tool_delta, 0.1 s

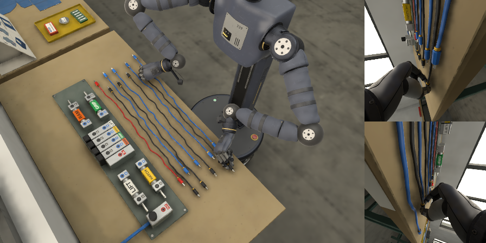R -181 1139 997, -56 60 57, -73 -2 -68, 1, tips 14 36 124, 16 60 125, 7 44 66, -9 40 58, -21 41 53. L 216 1139 499, 43 60 -67, 83 2 56, 1, tips 14 -36 125, 16 -59 126, 6 -44 66, -10 -41 58, -21 -40 52. Base. Camera 1155, 1 85 53, 100 -2 0

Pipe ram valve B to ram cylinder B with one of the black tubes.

R496500496500501500499t501511496i502489496m500500498r499501499l500500499 L495500497500501500499t502487496i502513496m500499498r500499500l500499499 B500500500
